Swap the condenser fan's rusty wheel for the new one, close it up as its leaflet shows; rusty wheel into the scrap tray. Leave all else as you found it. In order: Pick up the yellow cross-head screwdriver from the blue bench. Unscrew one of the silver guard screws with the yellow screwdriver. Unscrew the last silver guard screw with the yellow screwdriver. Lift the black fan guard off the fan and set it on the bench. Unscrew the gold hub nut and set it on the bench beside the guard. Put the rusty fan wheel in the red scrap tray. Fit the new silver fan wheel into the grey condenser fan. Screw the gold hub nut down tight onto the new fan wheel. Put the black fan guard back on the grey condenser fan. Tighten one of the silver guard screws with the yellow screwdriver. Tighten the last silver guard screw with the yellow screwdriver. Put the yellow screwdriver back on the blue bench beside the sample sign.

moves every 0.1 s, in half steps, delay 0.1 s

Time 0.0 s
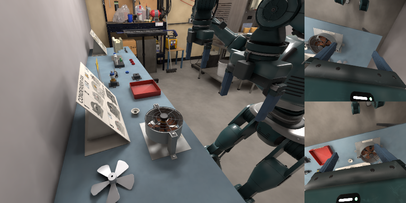C533 R544546402501600500531499405110e562504474 L557551330500600500530501405110e605508274

hold
R500496500 L500496500
R500482500e500482500 L500482500e500482500
R500466500e500464500 L500466500e500464500
R500452500e500454500 L500452500e500454500
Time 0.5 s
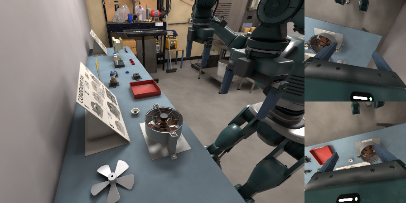C533 R544543402501600500531499405110e562503474 L557548330500600500530501405110e605507274

R500446500e500454498 L500446500e500454502
R500446500e500454498 L500446500e500454502
R500454500e500456500 L500456500e500456500
R500460500e500458500 L500460500e500458500
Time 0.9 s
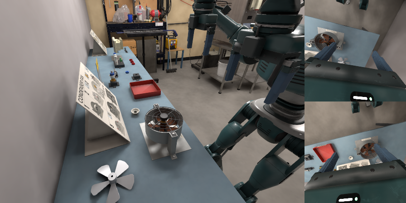C533 R544532402500600500531499405110e562493473 L557537330500600500530500405110e605497274

R500462500e500458500 L500462500e500458500
R500470500e500462502 L500470500e500462498
Re498476502 L500484500e500476498
R500498500
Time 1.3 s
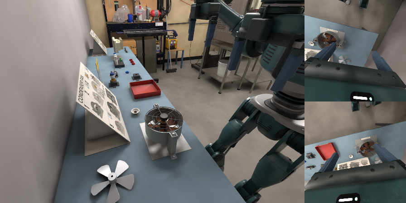C533 R544525402500600500531499405110e562484473 L557530330499600500530501405110e605488274

hold
L500500500
hold
hold
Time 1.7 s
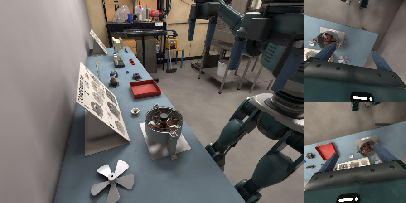C533 R544526402501600500531499405110e562483474 L557530330500600500530501405110e605488274

B500499501
B500498501
B499496502
B498494504
B498491505
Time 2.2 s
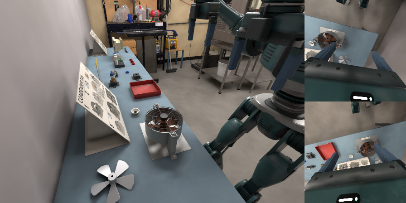C533 R544525402501600500531499405110e562483474 L557530330500600500531501405110e605487275

B498490506
B498488507
B498487508
B497485509
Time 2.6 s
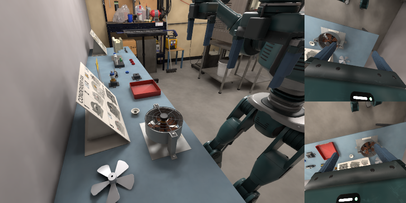C533 R543525405501600500533499406110e560483477 L557530333500600500532501405110e607487278

B497483510
B497481511
B496480512
B496479513
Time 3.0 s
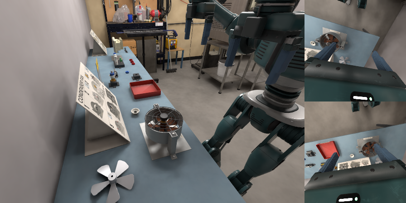C533 R541525409501600500536500407110e556483481 L558530338499600500535501406110e609487284

B496477514
B496475515
B495474516
B495472516
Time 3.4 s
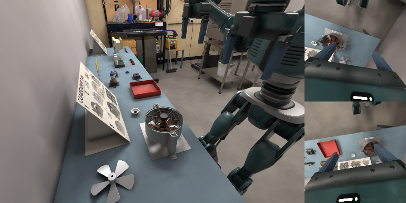C533 R539525414501600500539500408110e551483487 L558530344499600500539501408110e612487292

B494470517
B494469518
B494469519
B495467520
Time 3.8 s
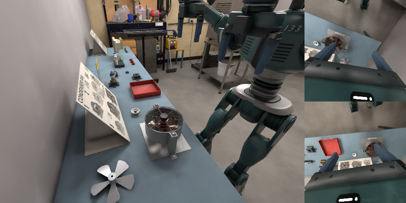C533 R536525421501600500544499410110e544483495 L559530352499600500543501410110e614487303

B494466520
B494465521
B494464522
B494463522
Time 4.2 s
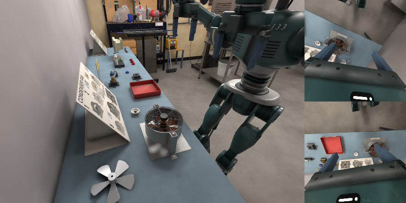C533 R532525429501600500549499413110e536483503 L559530361499600500549501413110e617488315

B493462522
B493461523
B493460524
B493460524
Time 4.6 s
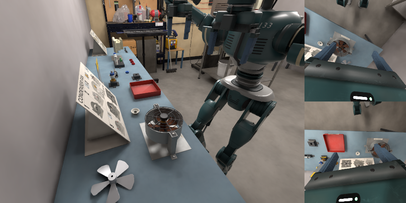C533 R527525437501600500555499416110e526483511 L558530371499600500554501416110e619487330

B493459525
B493459525
B493458525
B492457525
